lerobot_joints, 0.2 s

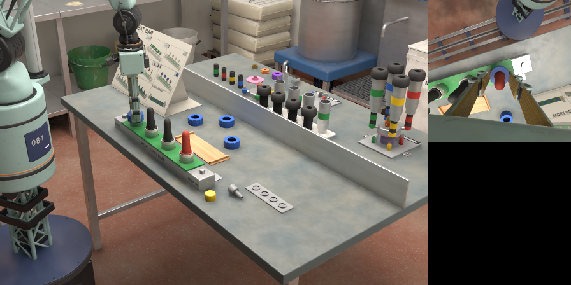R joints -19 27 143 1 11 163, 466 153 101, 0 0 -100, -58 81 0, 55. Torso joints 123. Base. Camera 1460 -1376 939, -36 80 -47, 91 41 0
{"j1.pos": -19.3, "j2.pos": 26.5, "j3.pos": 142.8, "j4.pos": 0.7, "j5.pos": 10.6, "j6.pos": 163.1, "grip.pos": 31, "t1.pos": 123.4, "forward.pos": 0.0, "left.pos": 0.0, "turn_left.pos": 0.0}

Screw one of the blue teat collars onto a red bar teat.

{"j1.pos": -19.3, "j2.pos": 26.5, "j3.pos": 142.8, "j4.pos": 0.6, "j5.pos": 10.6, "j6.pos": 163.2, "grip.pos": 37, "t1.pos": 123.4, "forward.pos": 0.1, "left.pos": -0.1, "turn_left.pos": 0.0}
